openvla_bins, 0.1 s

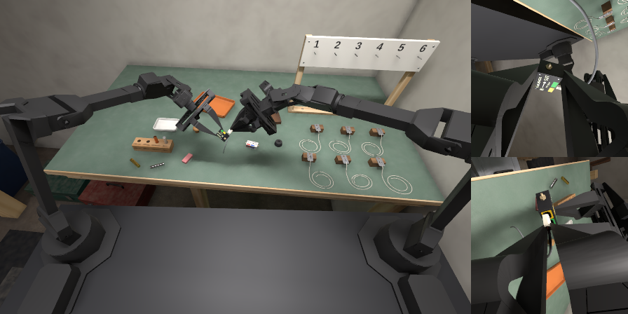R -4 -89 638, -79 34 51, -61 -53 -59, 5. L -55 -82 662, 74 67 8, 68 -74 -2, 24. Camera 640, 0 -62 -78

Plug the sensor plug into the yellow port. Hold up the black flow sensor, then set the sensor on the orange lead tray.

128 128 128 128 128 128 3 128 128 128 128 128 128 78
